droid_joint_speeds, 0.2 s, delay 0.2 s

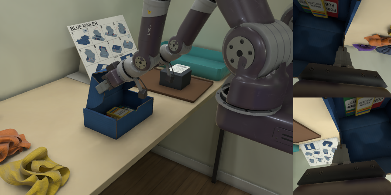R joints -13 14 80 59 21 -26 -11, 574 -108 172, 79 2 -62, -2 100 1, 2. L joints -17 37 36 95 26 -40 -7, 566 99 171, 77 5 -63, -7 100 0, 2. Torso joints 868. Base. Camera -90 764 586, 52 -74 -43, -81 -59 4

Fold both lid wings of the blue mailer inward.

[-0.14, 0.27, 0.39, -0.24, -0.13, -0.98, 0.35, 1.00, -0.16, 0.27, 0.38, -0.14, -0.13, -1.02, 0.46, 1.00, 0.000, 0.000, 0.000, 0.00]
